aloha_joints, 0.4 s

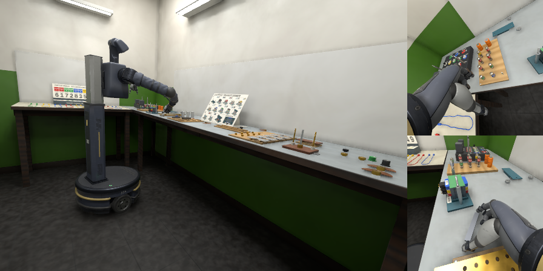R joints 69 34 -86 78 118 -47 -14, 540 -36 835, -43 37 -82, 65 76 0, 65, tips 15 -7 124, 15 101 125, 6 43 74, -10 40 66, -22 39 60. L joints 67 90 -53 125 73 -75 45, 454 395 1027, 0 0 -100, -99 -15 0, 62, tips 15 5 125, 15 -99 126, 6 -44 74, -10 -40 66, -21 -39 60. Torso joints 652. Base. Camera -721 -1656 1025, 76 62 -19, 64 -76 8
[1.176, 1.567, -0.928, 2.174, 1.265, -1.305, 0.785, 0.64, 0.015, 0.005, 0.125, 0.015, -0.099, 0.126, 0.006, -0.044, 0.074, -0.010, -0.040, 0.066, -0.021, -0.039, 0.060, 1.204, 0.599, -1.497, 1.362, 2.054, -0.828, -0.241, 0.67, 0.015, -0.007, 0.124, 0.015, 0.101, 0.125, 0.006, 0.043, 0.074, -0.010, 0.040, 0.066, -0.022, 0.039, 0.060, 0.652, 0.000, 0.000, 0.000]

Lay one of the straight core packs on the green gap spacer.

[1.176, 1.567, -0.928, 2.174, 1.266, -1.305, 0.785, 0.64, 0.015, 0.005, 0.125, 0.015, -0.099, 0.125, 0.006, -0.044, 0.074, -0.010, -0.040, 0.066, -0.021, -0.039, 0.060, 1.200, 0.598, -1.496, 1.358, 2.052, -0.826, -0.245, 0.58, 0.015, -0.001, 0.124, 0.015, 0.094, 0.125, 0.006, 0.043, 0.074, -0.010, 0.041, 0.066, -0.021, 0.039, 0.060, 0.652, 0.000, 0.000, 0.000]
